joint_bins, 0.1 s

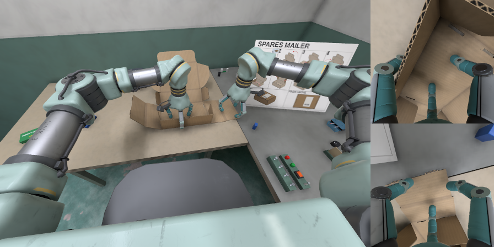R joints 92 49 -95 97 -121 103 59, 510 -282 27, 0 2 -100, -73 68 1, 73, tips 0 -51 147, 35 20 142, -37 22 145. L joints 86 8 -89 85 -127 110 104, 490 -26 18, -4 -1 -100, 46 89 -2, 82, tips 0 49 147, 42 -24 147, -43 -25 146. Torso joints 254. Base. Head -6 52. Camera 95 -9 482, 61 -6 -79, -11 -99 0

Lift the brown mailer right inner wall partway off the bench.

128 129 130 125 129 130 136 94 128 131 125 125 126 127 131 126 125 128 128 128 128 128 128 128 157 128 128 128 128 128 128 128 128 128 128 128 128 128 128 128
